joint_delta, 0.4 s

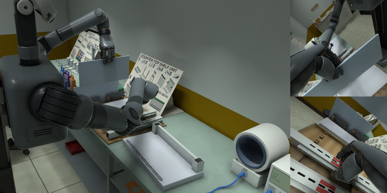R joints 62 -1 -48 57 74 -70 -41, 544 200 52, -8 -1 -100, -10 99 0, 33, tips 17 22 123, 26 71 125, 6 71 124, -15 70 121. L joints 34 84 -5 92 127 -105 -66, 478 393 316, 0 -1 -100, 7 100 -1, 0, tips 17 -37 123, 24 -53 125, 6 -52 124, -13 -50 121. Torso joints 665. Base. Camera -79 -957 764, 47 78 -41, 87 -50 5

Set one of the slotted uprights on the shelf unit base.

R477634508740490455593486t504535487i498478493m500489497r500494499 L498502502504501502502500t505468484i498522489m500506497r500506497 T501
